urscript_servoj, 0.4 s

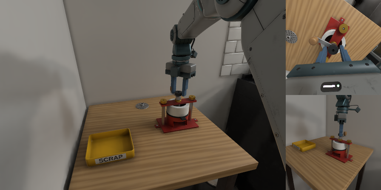R joints 10 37 0 71 -1 71 47, 654 -106 161, -1 -1 -100, -83 -55 1, 39. Torso joints 453. Camera 123 159 407, 90 -18 -41, -22 -98 -4
servoj([0.1746, 0.6541, 0.0023, 1.2477, -0.0095, 1.2436, 0.8165])
rq_move(165)
set_torso([0.453])

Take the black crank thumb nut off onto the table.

servoj([0.0523, 0.6615, -0.2052, 1.2466, 0.1241, 1.2499, 1.6542])
